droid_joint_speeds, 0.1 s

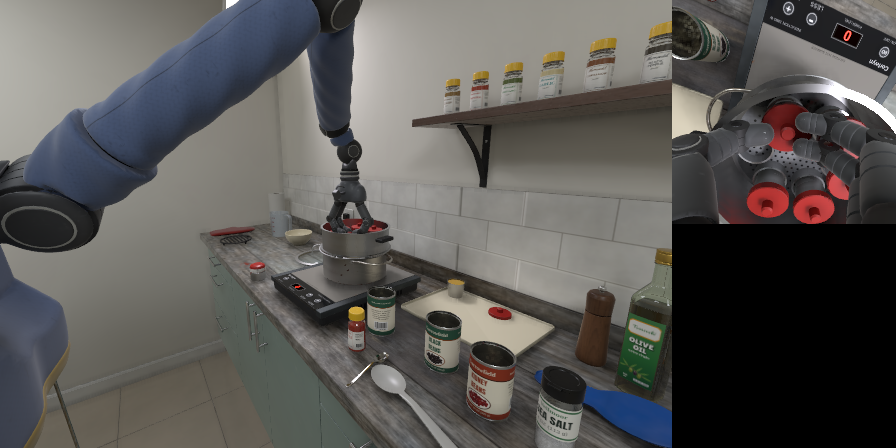R joints 29 132 -55 107 -62 29 57, 274 -889 220, 0 0 -100, 88 47 0, 20, tips 0 -22 158, 15 21 160, -15 21 160. Torso joints 702. Base. Camera -575 -478 468, 90 -38 -22, -40 -92 -3

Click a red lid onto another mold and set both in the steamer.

[0.00, 0.00, 0.00, 0.00, 0.00, 0.00, 0.00, 0.84, 0.000, 0.000, 0.000, 0.000, 0.000, 0.000, 0.000, 0.000, 0.000, 0.000, 0.000, 0.000, 0.00]
